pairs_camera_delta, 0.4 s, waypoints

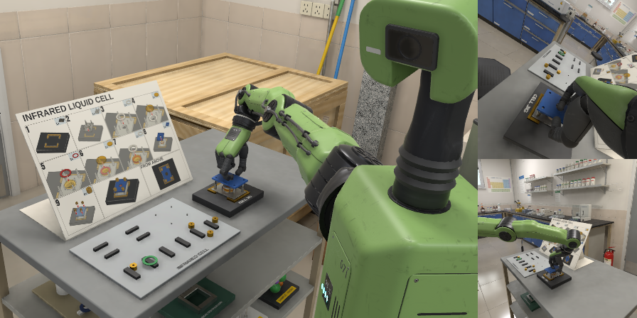R -14 53 1306, -1 92 39, -62 30 -72, 6, tips 18 32 107, 18 61 108, 6 45 64, -10 43 56. Base. Camera 658, 7 -90 -42

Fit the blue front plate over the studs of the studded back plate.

position x=-1 y=+10 z=+4 rotation rx=+0.0 ry=-0.7 rz=+0.0 grip=-6 thumb thumb_x=+1 thumb_y=+11 thumb_z=-5 index index_x=+2 index_y=-10 index_z=-5 middle middle_x=+0 middle_y=+0 middle_z=+0 ring ring_x=+0 ring_y=+0 ring_z=+1 | base forward=+0 left=+0 turn_left=-0.1
